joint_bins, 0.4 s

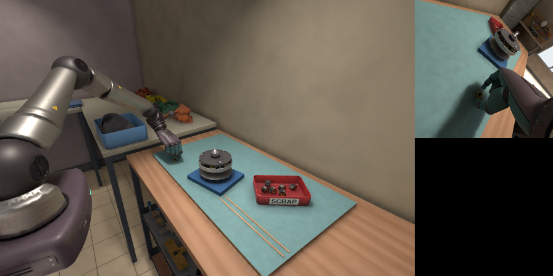R joints -72 67 -32 66 -4 68 117, 460 390 36, 0 0 -100, 48 -88 0, 17, tips 15 24 125, 15 69 125, 7 43 74, -10 40 66, -22 39 60. Torso joints 644. Base. Camera 273 -457 502, 35 84 -41, 92 -40 -3

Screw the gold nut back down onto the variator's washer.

128 129 128 127 128 127 129 42 128 131 128 128 126 128 128 128 128 128 128 128 128 128 128 128 128 128 128
